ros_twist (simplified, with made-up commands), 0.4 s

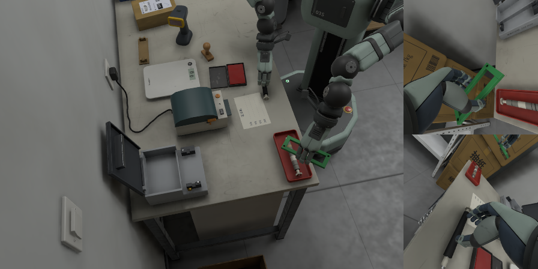R 408 -97 45, 0 0 -100, 87 49 0, 45, tips 12 10 105, 18 68 106, 3 69 106, -10 69 102. L 683 189 179, -1 0 -100, -100 -2 1, 43, tips 13 -13 104, 17 -68 105, 4 -68 106, -10 -67 102. Base. Camera 1225 292 1153, -37 -35 -86, -58 81 -8

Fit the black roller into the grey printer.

right_twist: {linear: {x: 0.001, y: 0.004, z: 0.003}, angular: {x: -0.01, y: 0.02, z: -1.54}}
right_gripper: {position: 0.045}
right_thumb: {thumb_x: 0.000, thumb_y: 0.000, thumb_z: 0.000}
right_index: {index_x: 0.000, index_y: 0.000, index_z: 0.000}
right_middle: {middle_x: 0.000, middle_y: 0.000, middle_z: 0.000}
right_ring: {ring_x: 0.000, ring_y: 0.000, ring_z: 0.000}
left_twist: {linear: {x: 0.001, y: 0.002, z: -0.001}, angular: {x: 0.00, y: 0.00, z: 0.00}}
left_gripper: {position: 0.028}
left_thumb: {thumb_x: 0.000, thumb_y: 0.000, thumb_z: 0.000}
left_index: {index_x: 0.000, index_y: 0.000, index_z: 0.000}
left_middle: {middle_x: 0.000, middle_y: 0.000, middle_z: 0.000}
left_ring: {ring_x: 0.000, ring_y: 0.000, ring_z: 0.000}
cmd_vel: {linear: {x: 0.000, y: 0.000}, angular: {z: 0.000}}
